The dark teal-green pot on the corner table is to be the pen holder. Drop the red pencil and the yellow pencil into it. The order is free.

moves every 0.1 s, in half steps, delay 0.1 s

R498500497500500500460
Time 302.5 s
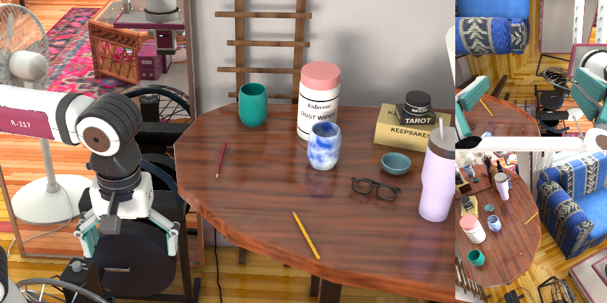C538 R461677414499600500400499509120e380630442

R504504502500500500460
R505508511500498500460
R515518526500498500460
R530530543502496499460
R542542558502494499467
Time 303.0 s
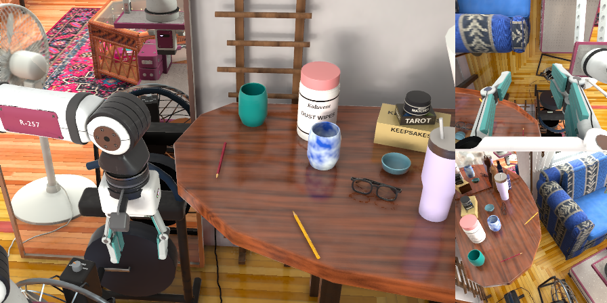C538 R465680418499600500400499508051e381630442

R551548569499494498500
R556550573499494498500
R559552574502492499500
R557554570502492499500
R556554573501492497500
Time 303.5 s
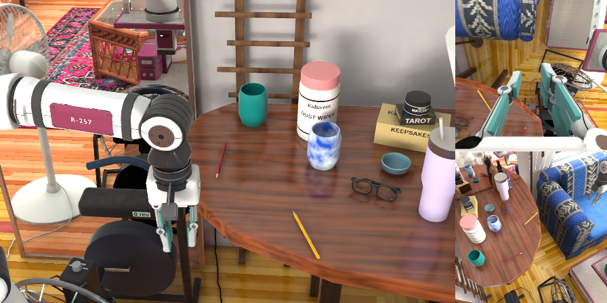C538 R480694438499600500400499501030e390631448

R556552573501494497500
R556554573501494497500
R555554571501494497500
R555554571501492497500
R556556573501492497500
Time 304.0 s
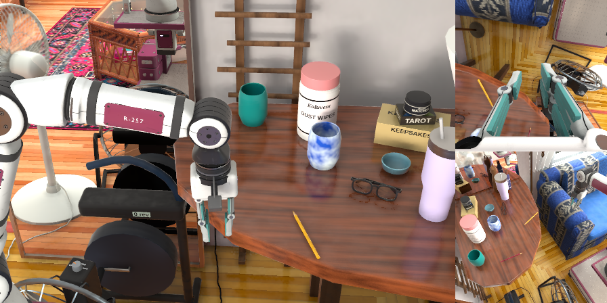C538 R495708458500600499400500495030e405636457

R555556571502492499500
R554554570502492496500
R555556571502492496500
R555556571501492497500
R555558571501492497500
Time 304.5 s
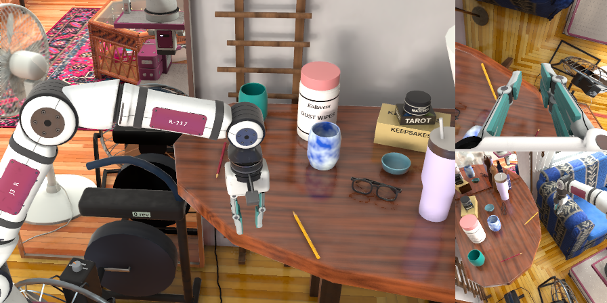C538 R511724478502600500401502488030e421645467

R555558574501492497500
R554556573501492497500
R552556574502492499500
R552556574501492497500
R551558572501490497500
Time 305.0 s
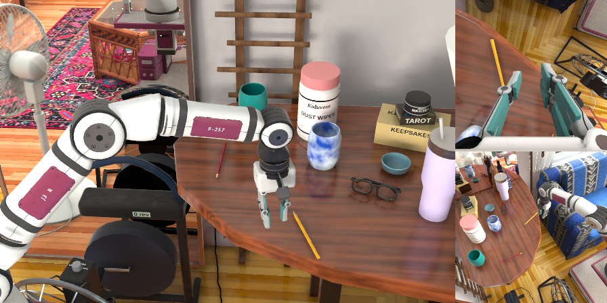C538 R526740498502600500402502480030e437662478

R552558574502490496500
R549554569502492496500
R540546562501494497500
R529536545502496499500
R516524528502498499500
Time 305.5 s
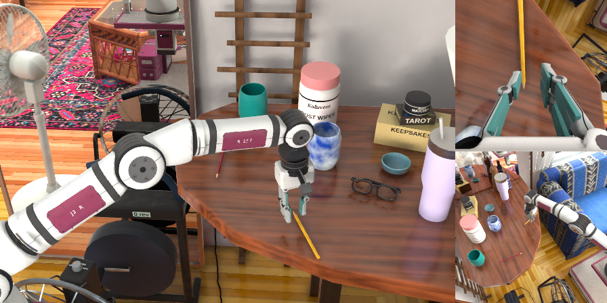C538 R540754517503600500404503473030e452688485

R506510513
hold
R495500496
hold
hold
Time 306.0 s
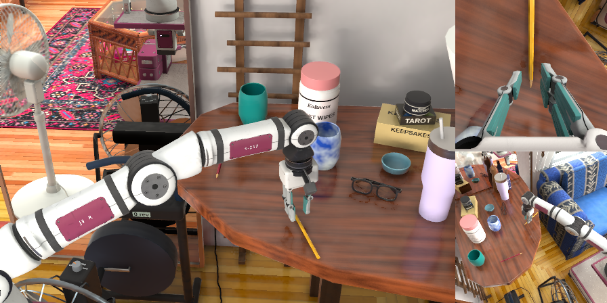C538 R542756520503600501404504473030e457699486

hold
hold
R495506496
R497510495
R497512495
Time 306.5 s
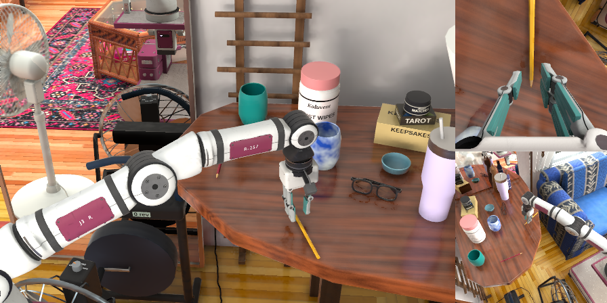C538 R542757520504600501404504473030e457699486

R497510495
R495510496
R493512497
R493512497
R493510497
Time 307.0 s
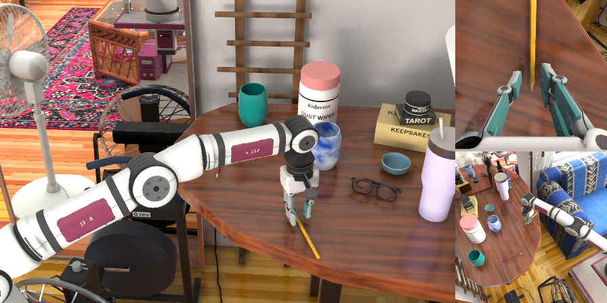C538 R542760520504600501404504473030e458701486

R494510494
R493510497
R493510497
R493512497
R495512496
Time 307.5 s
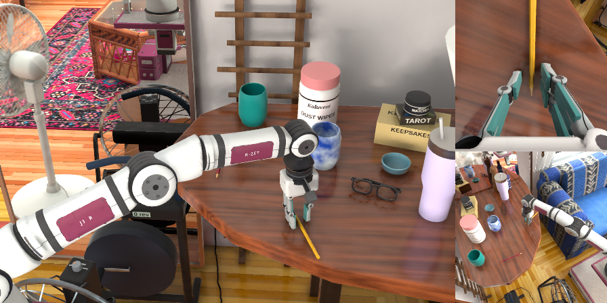C538 R542763520503600501404504473030e457700486

R493500497
R495500496
hold
hold
hold
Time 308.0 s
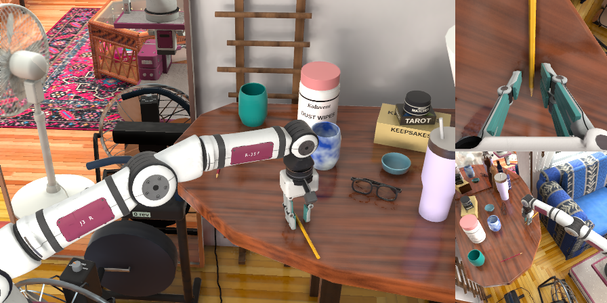C538 R542763520503600501404504473030e457700486

hold
R495502496500500500470
hold
hold
hold
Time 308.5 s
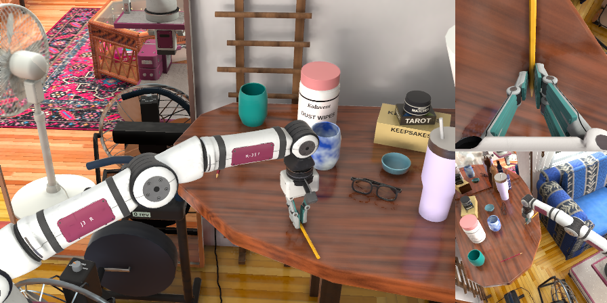C538 R543763520503600501404503473007e458701486

hold
hold
R493492497502500499500
R493480500504500500500
R493466507513504499500
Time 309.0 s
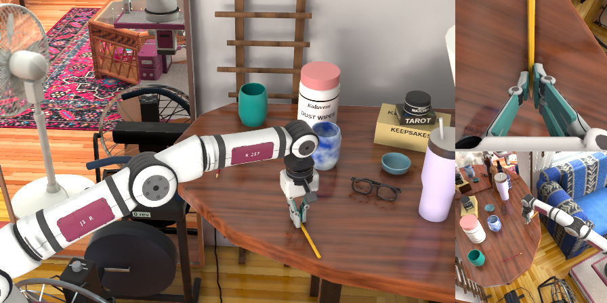C538 R542762520503600502404504473007e457701486

R491458515522508498500
R487446528531510497500
R484438541534512497500
R482430557536512496500
R479426568536512496500
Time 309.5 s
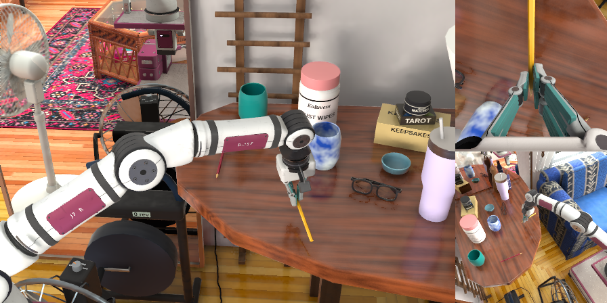C538 R540749528507597525402511483007e453686483

R478426573537512498500
R478430576535512499500
R476430582534512497500
R475432587533510496500
R475436587531510497500
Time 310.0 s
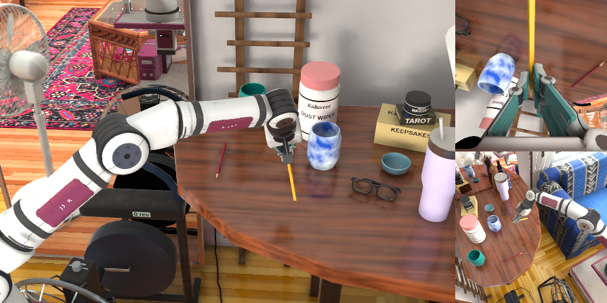C538 R535729550514584553401517499007e446673481

R473440588531510497500
R473444588529510498500
R475442590531510497500
R475448590531510497500
R473448591531510497500
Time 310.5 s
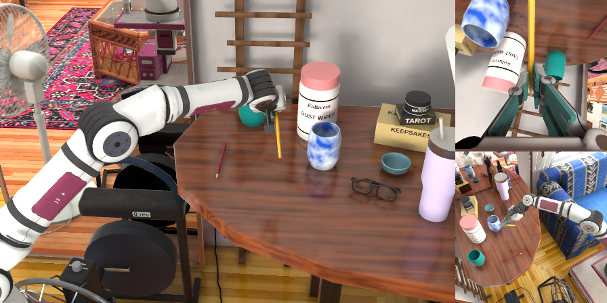C538 R529714575522566572402518513007e440668484

R472452594531510497500
R472456597532510498500
R473460598534512497500
R473464598536512496500
R472472597536512496500e500538545
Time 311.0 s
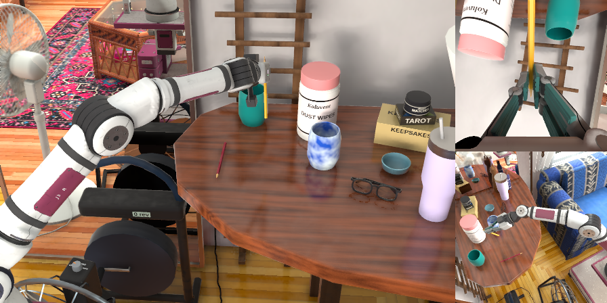C538 R523702602531542585405514528007e436668490

R473480591536512496500
R477490572529510498500
R485498550524508497500
R488500541521506496500e531560516
R484510539516504499500e536570515
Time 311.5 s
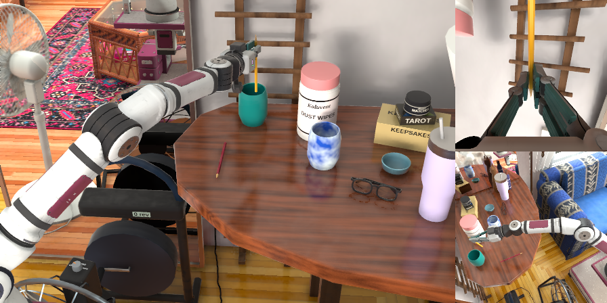C538 R518698623540518590408507539007e439676496

R477524534510502501500
R489512519511504498500
R495498510515504497500e538584504
R497492509515504497500e521576515
R490496514513502499500
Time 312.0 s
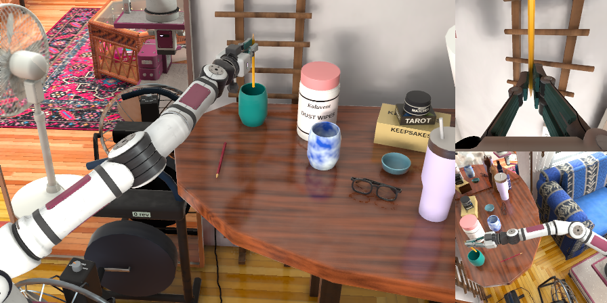C538 R516700630544508590410504543007e450694494

R493504512512504500500
R494506509511504498500
R494506506
R496500500504500500500
hold
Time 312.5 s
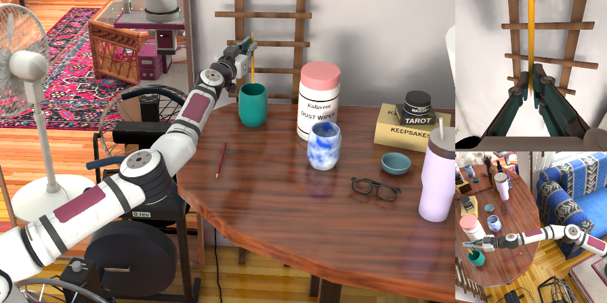C538 R516701633546500589411501546007e453707497

R495500496
hold
R496508498
R497516499
R498532501
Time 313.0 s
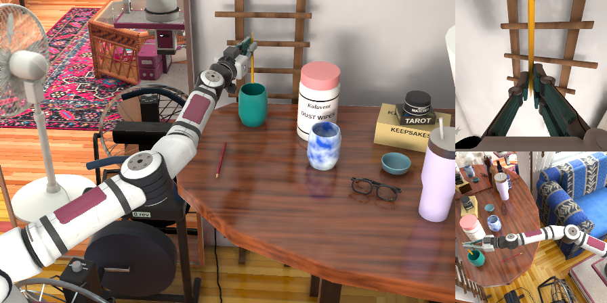C538 R516702633546500589411500546007e454708497

R498550501
R498566504
R500574504
R500570504500498500500
R499558503
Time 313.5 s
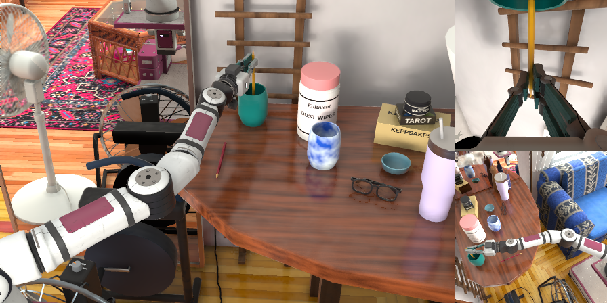C538 R517718635546500589411500546007e455720498

R498552504
R498548504
R500538500
R499526498500500500524
R496512498
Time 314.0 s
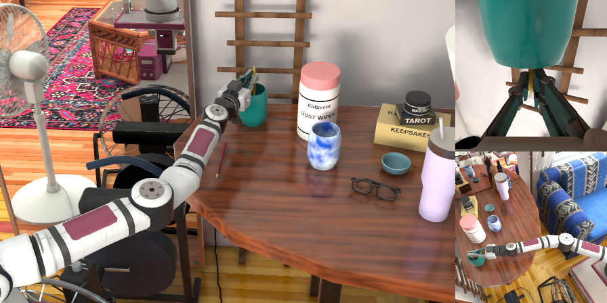C538 R518730637545500589411500545007e453731501

hold
hold
hold
hold
hold
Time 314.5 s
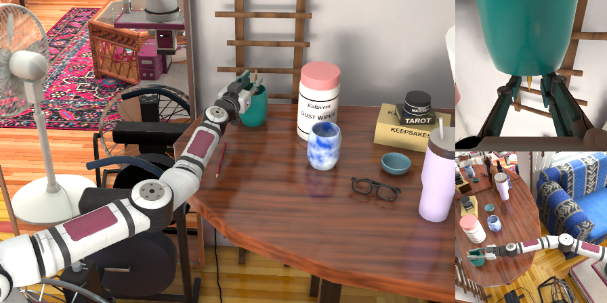C538 R517731637545500589411500545031e453732501

hold
R494498494
R493496493
hold
hold
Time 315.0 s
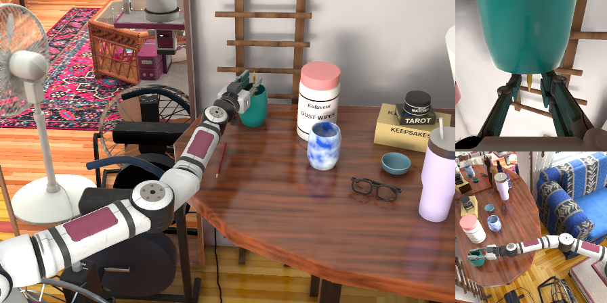C538 R517731636545500589411500545031e454733500

hold
hold
hold
hold
hold
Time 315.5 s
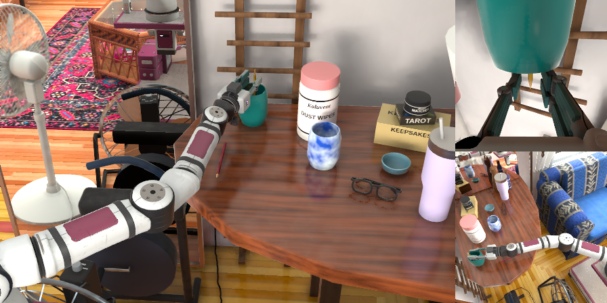C538 R517731636545500589411500545031e454732500

hold
hold
hold
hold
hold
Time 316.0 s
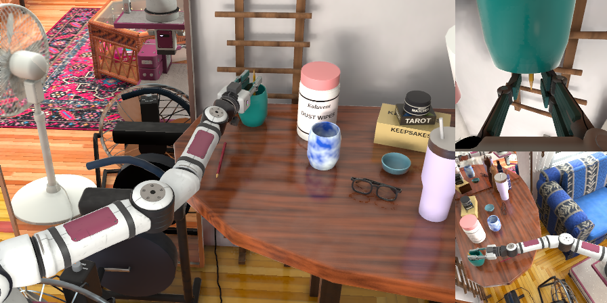C538 R517731636545500589411500545031e454732500

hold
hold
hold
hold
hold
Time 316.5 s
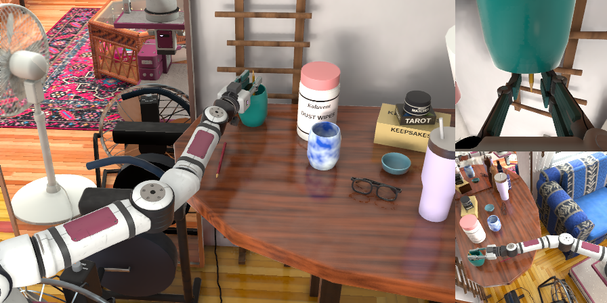C538 R517731636545500589411500545031e454732500

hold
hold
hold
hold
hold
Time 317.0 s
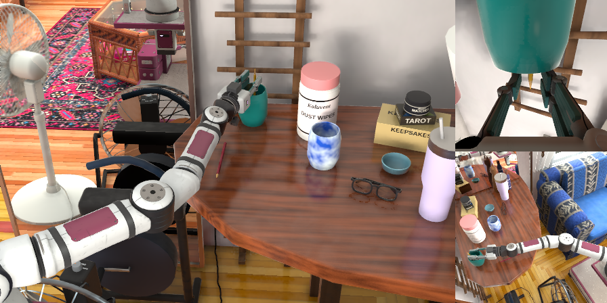C538 R517731636545500589411500545031e454732500

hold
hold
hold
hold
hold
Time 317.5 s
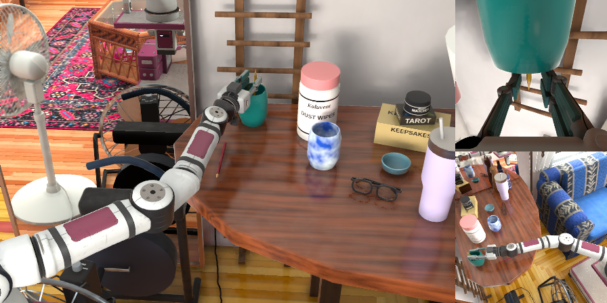C538 R517731636545500589411500545031e454732500

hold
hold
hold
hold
R494490494497500502500
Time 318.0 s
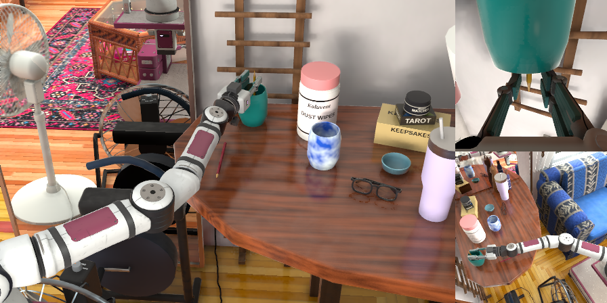C538 R517731636545500589411500545031e454732500

R492482491492498503500e498462504
R489470483486496504500e501426497
R484470479480494506500e494392494
R484470475480496506500e486388500
R489486476483498506500
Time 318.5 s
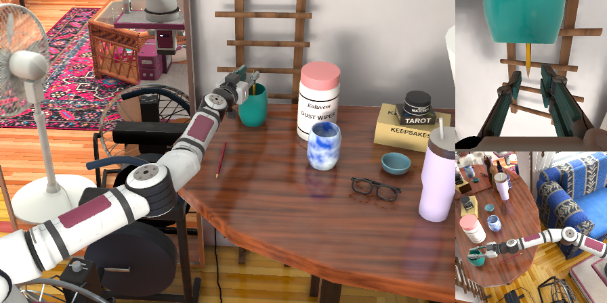C538 R515725634542511590409502542031e455717497

R490494480486498504500
R485498484488498503500
R486498483489498505500
R485498484489498505500
R488492481488498503500
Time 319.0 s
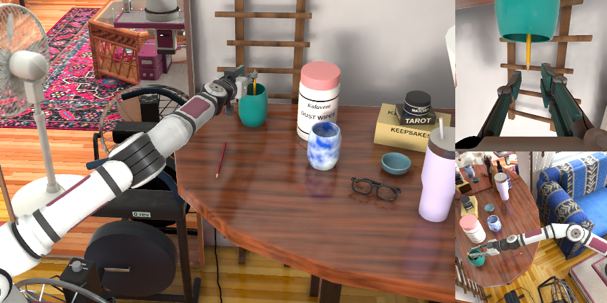C538 R513723630540524589408503540031e450696497

R489490476488498503500
R489484469484498505500
R487498465478498507500
R481502467475498506500
R477510457472496508500
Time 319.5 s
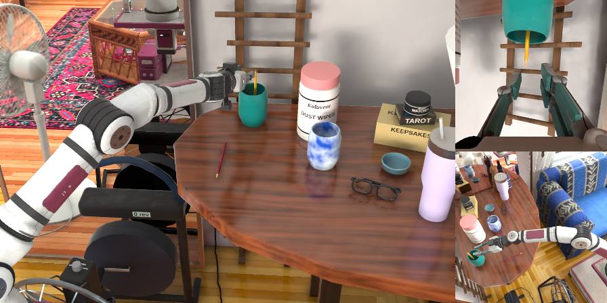C538 R511720625535538585407504537031e434679505

R475516450466494510500
R474528445462494510500
R473536446462494510500
R474544448462494510500
R474550448462492510500
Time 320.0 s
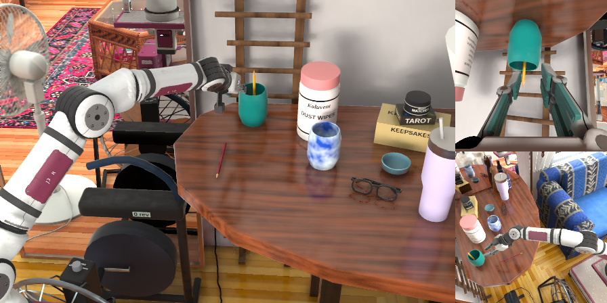C538 R504726612526566571405506530031e423672508

R473556451461492513500
R474558452461492513500
R476562456462492510500
R479566459462492510500
R477566465463492512500
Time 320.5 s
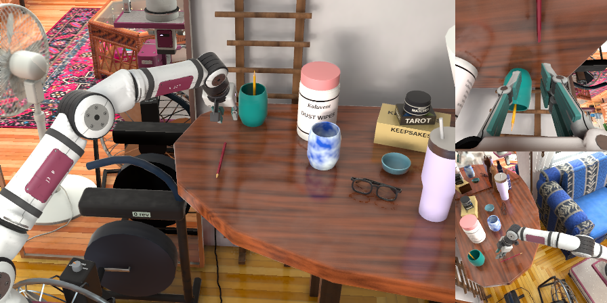C538 R498740600513588545402504521031e422676513

R479564468464492511500
R482560471467492512500
R485552476475494509500
R490544480484496505500
R491532487
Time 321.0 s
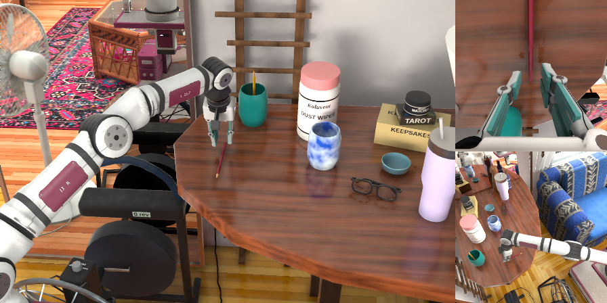C538 R494755594502598519401500514031e429695519

R494518490500500500500
hold
hold
hold
hold
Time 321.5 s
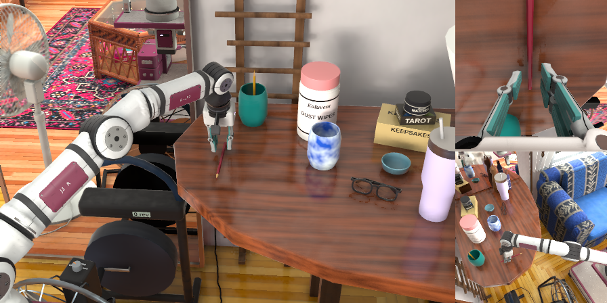C538 R494758593502598517401499514031e429696519

hold
hold
R494502494
hold
hold
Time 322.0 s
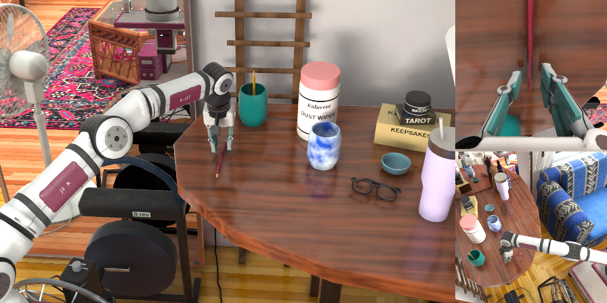C538 R494759593502598517401499514031e429696519

hold
R498506494
R500514493
R502518492
R500514493501500497500
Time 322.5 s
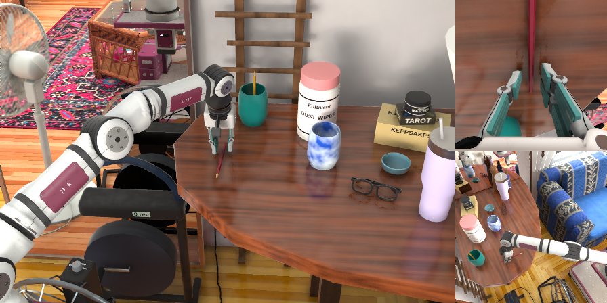C538 R494761593502598517401499514031e429697519

R496510493
R494504494
R497502495
R497502495500502500469
hold
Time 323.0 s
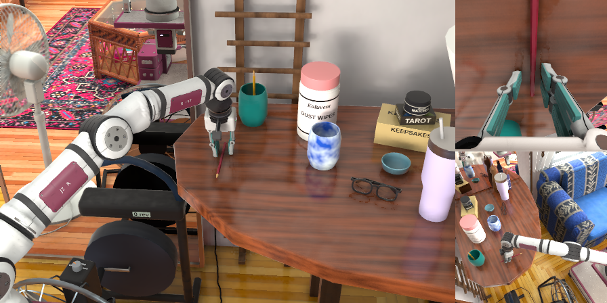C538 R495762593503598517401500514031e429696519

hold
hold
hold
hold
hold
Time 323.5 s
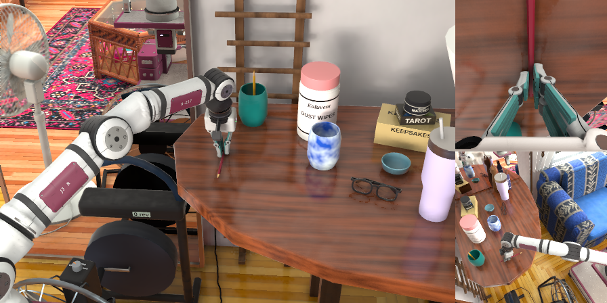C538 R495763593503598517401500515007e429697520

hold
hold
R495488496502500499500
R496476498504500500500
R499460503513504494500
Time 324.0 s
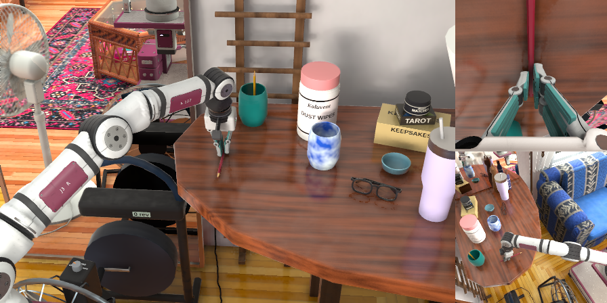C538 R495761593503598518401501515007e429696519

R504450507522508490500
R508432516530508488500e474444488
R515424526534510486500e477458491
R520416535534512486500
R523412540535512485500
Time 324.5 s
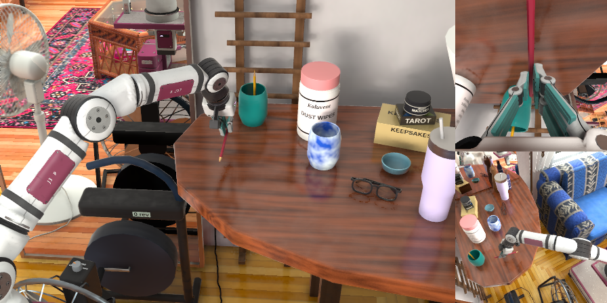C538 R498745598515590540403506523007e422680515

R526412545535510485500
R527412549535510485500
R530414554536512486500
R532418553536512486500
R532424553535510485500
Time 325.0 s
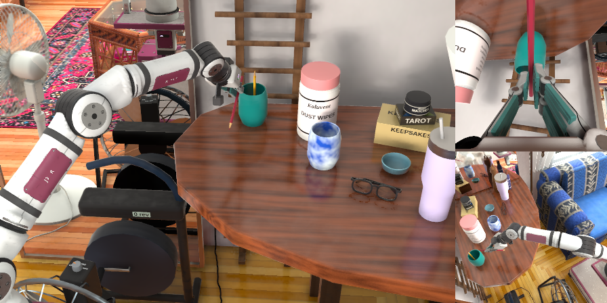C538 R507721612531571564407509536007e421675512

R529430553537510483500
R529438553537512483500
R527444547536512486500
R524456544536512486500
R522466538535510485500
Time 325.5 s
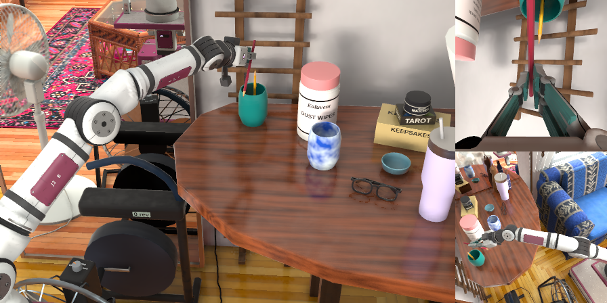C538 R516704627547542578413507548007e424682515

R519480533537510483500
R515494524535510485500
R509510513526510488500
R504512500516506495500
R496514498511502495500
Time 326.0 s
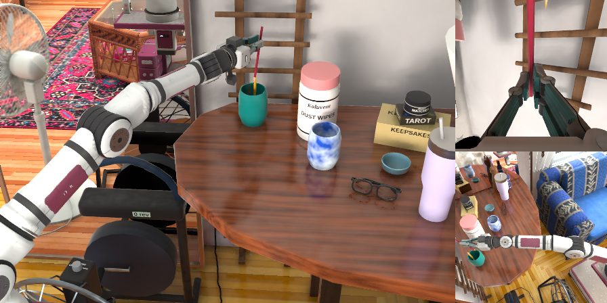C538 R521701635557514581418503558007e430690515

R495512496511502495500
R496508498511504495500
R497504495511502495500
R492504495509500496500
hold
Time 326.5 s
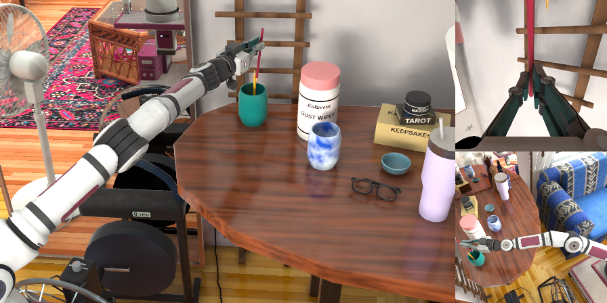C538 R522703636560504580420501560007e439695510

R495500496
hold
hold
R494500494
R494502494
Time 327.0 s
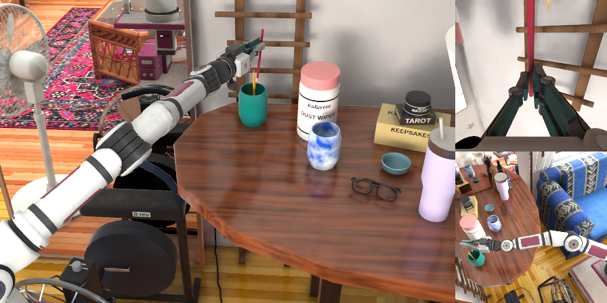C538 R522703636560502580420501560007e441697509

R496512493
R496526493
R497548495502502499500
R495564496e518558505
R496574493e520566506
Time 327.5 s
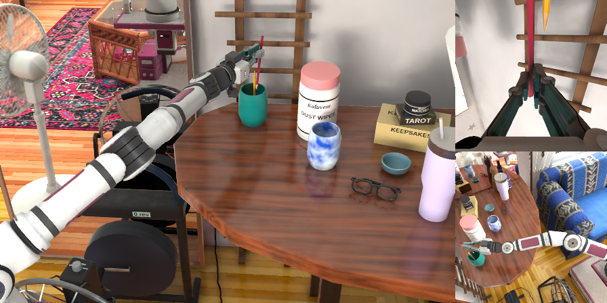C538 R521711636561502580420501561007e443699508

R496572493e514566507
R493570497
R495568496
R494582499
R494590502487498506524
